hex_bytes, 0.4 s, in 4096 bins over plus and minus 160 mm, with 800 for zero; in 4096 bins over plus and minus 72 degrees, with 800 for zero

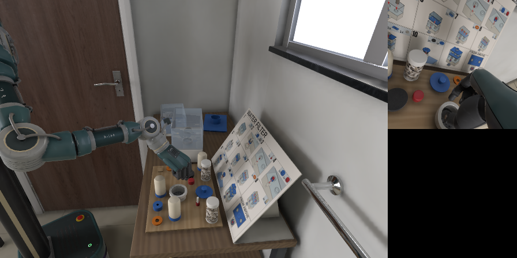R -44 539 614, 5 100 8, 92 -1 -40, 10, tips 15 29 125, 15 65 126, 6 43 75, -10 40 66, -21 39 59. Base. Camera 628, 0 49 87, 100 0 0

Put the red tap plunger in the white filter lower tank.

688B5F80381F787782E63800800800800800800800800800800800800800800800800800800
